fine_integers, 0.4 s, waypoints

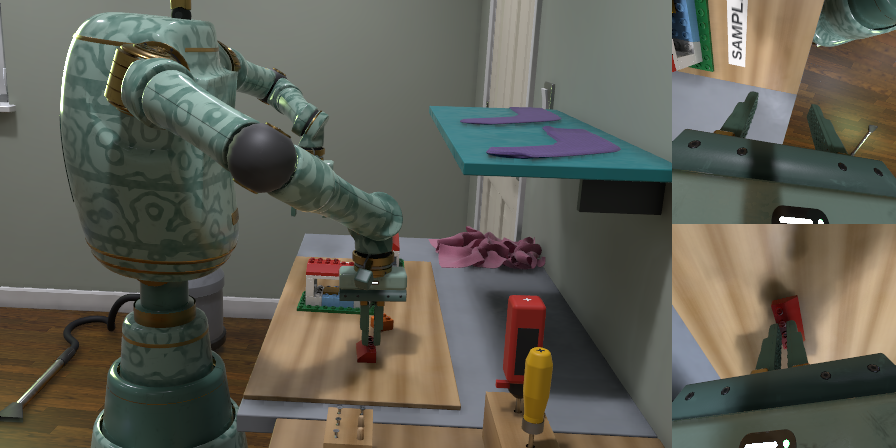R 429 -238 42, 1 0 -100, -100 -7 -1, 9. L 270 286 131, 0 1 -100, -100 2 0, 63. Base. Camera 433 -1426 551, -6 97 -25, 100 6 2
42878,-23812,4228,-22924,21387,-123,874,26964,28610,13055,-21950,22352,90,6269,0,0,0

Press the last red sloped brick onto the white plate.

42578,-21791,7048,-21363,22898,-91,0,26966,28608,13054,-21899,22472,-104,6270,-6,-5,-1
